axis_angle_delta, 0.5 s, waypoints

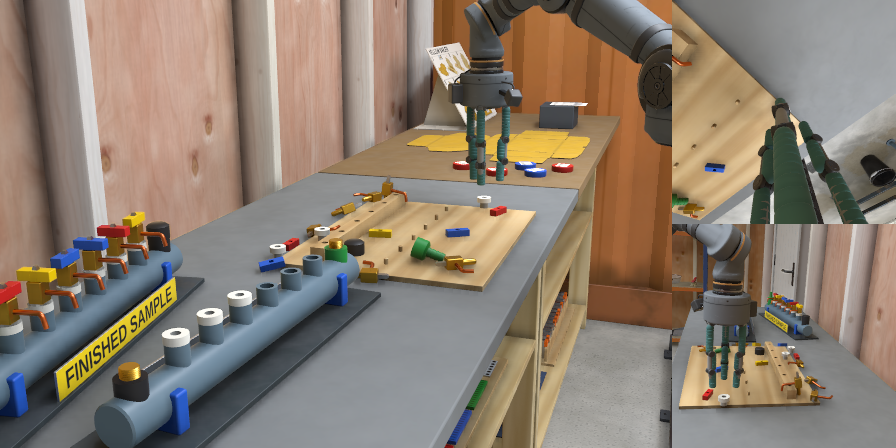R 518 -445 75, -1 -1 -100, 0 -100 1, 44. Base. Camera 179 1049 397, 39 -88 -27, -92 -40 -2

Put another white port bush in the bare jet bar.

position: 0.0 0.1 -3.8; rotation: 0.12 -0.99 0.00 0.5
